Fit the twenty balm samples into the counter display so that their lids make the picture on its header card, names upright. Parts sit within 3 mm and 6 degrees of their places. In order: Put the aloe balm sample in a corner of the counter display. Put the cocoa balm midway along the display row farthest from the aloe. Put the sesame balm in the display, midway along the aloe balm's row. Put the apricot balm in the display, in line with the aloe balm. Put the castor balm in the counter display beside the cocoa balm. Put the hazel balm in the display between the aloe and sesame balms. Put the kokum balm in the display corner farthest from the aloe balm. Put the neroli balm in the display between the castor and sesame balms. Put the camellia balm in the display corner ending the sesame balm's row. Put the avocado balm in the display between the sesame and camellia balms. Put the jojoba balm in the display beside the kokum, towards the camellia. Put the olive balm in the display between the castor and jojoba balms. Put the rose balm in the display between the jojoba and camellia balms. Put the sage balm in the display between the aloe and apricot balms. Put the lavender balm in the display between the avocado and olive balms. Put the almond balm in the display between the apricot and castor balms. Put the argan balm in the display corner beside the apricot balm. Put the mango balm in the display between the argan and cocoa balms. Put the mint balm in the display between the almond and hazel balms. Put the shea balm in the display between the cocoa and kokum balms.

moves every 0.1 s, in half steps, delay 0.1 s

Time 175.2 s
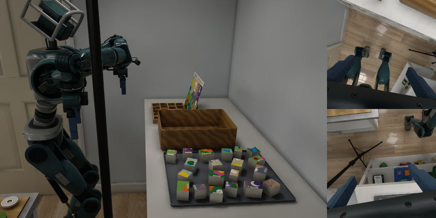C521 R432596445501600500478500598110e458548515 L448605584500600499521499402110e431554658

hold
B501498503
B503494510
B507489520
B511483531
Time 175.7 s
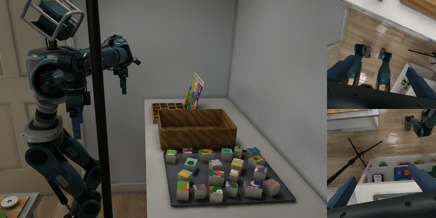C521 R438596446501600500475500597110e461548516 L449605585500600499524499403110e431554658

B515477541
B517472549
B519469554
B521467559
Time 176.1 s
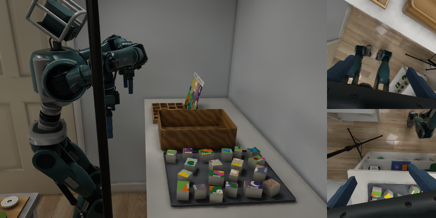C521 R460596448501600500464500593110e473548520 L456605587500600499535499406110e429554658

B523466563
B524465565
B524465564
B522466562
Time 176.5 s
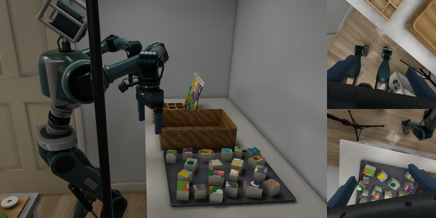C521 R495596456501600500448500585110e494548529 L465605593500600499551499414110e426554658

B520468557
B518471552
B516475545
B513480536
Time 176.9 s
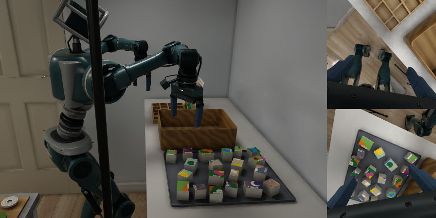C521 R524596469501600500434500575110e512548542 L472605599500600500565499424110e423554656

B510485526
B506491516
hold
hold
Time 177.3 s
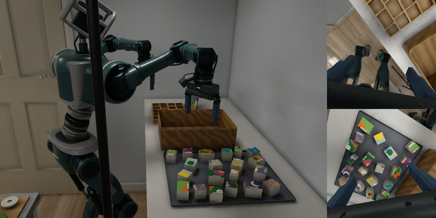C521 R536596476501600500429500571110e520548549 L476606602500600500570500429110e422554656

hold
hold
hold
R500480478488496507500
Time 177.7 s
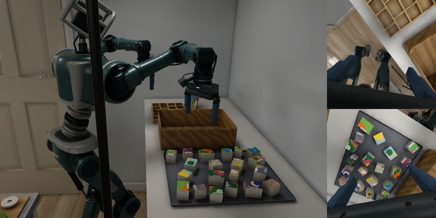C521 R536596476501600500429500571110e520548549 L475605602500600500570500428110e422554656

R500456455474492516500
R502432436462490528500
R503412430452490534500
R502396432447490539500
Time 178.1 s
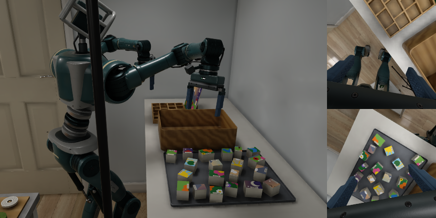C521 R536585466487597479425504566110e522551547 L475605602500600500570499428110e422554656

R503386444446492542500
R505380458445496544500
R507374472443498543500
R510372489442502545500
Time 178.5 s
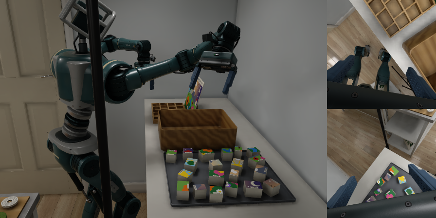C521 R537561455462574444421506561110e525557544 L475605602500600500570499428110e422554656

R512372504444506546500
R516372521443510548500
R518376536441512547500
R523382554440516544500
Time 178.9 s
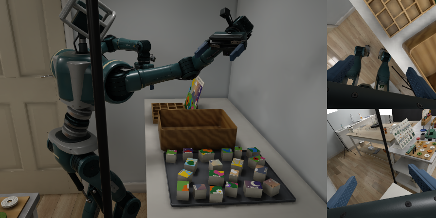C521 R540535457441530424422505562110e528565539 L475605602500600500570499428110e422554656

R527390567440520544500
R530402579441524542500
R533412590440526540500
R535426600439530537500
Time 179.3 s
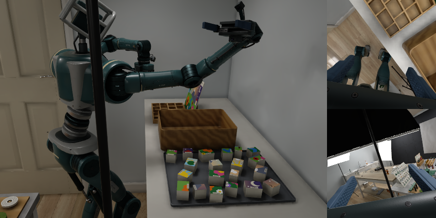C521 R545513472429478433430510570110e531572533 L475605602500600500570499428110e422554656

R538440608440532535500e505526467
R540458613439534532500
R541470616439536528500
R542488614437540523500
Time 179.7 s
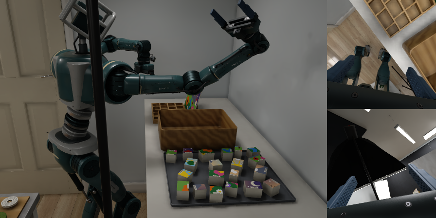C521 R553501495428438469443528577110e532577525 L475605602500600500570499428110e422555656

R543504611438542521500
R543520606437542518500
R543532602437542514500
R542546592436542508500
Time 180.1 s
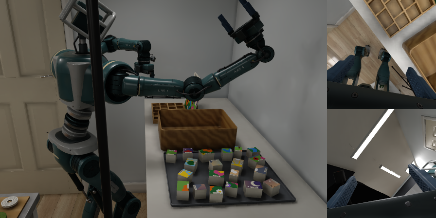C521 R562503518437426521459555573110e532581515 L475605602500600500570499428110e422555656

R541560580435542506500
R541572565435542501500
R541582552436540499500
R540592536435540497500
